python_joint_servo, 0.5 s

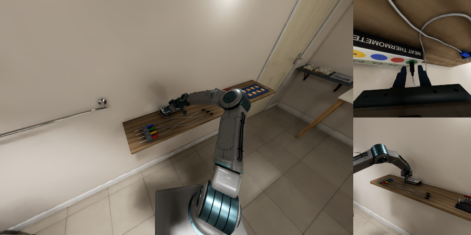R joints 32 62 51 87 -1 19 -66, 740 123 64, 43 61 -67, -82 57 -1, 28. Torso joints 571. Base. Camera 5 140 686, 71 -9 -70, -13 -99 0
arm.servo_j([0.563, 1.084, 0.894, 1.511, -0.016, 0.340, -1.160])
arm.gripper.move(0.028)
torso.move(0.571)
base.move(0.000, 0.000, 0.000)

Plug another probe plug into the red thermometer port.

arm.servo_j([0.555, 0.887, 0.763, 1.469, -0.140, 0.624, -1.174])
